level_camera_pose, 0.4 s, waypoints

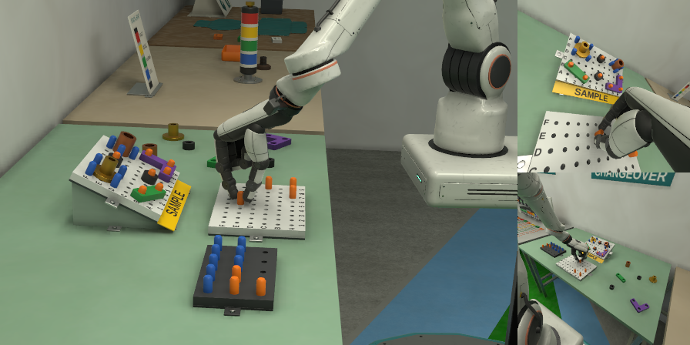R -17 547 1574, 1 100 0, -84 0 54, 1, tips 21 50 177, 23 82 178, 9 64 90, -14 60 80, -31 59 72. Camera 591, 1 31 95, 100 -3 0
R496637643501600500416500554001t500500500i500500500m500500500r500500500l500500500

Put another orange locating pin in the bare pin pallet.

R496633643501600501416500554007t500496500i499504500m500499500l501500500
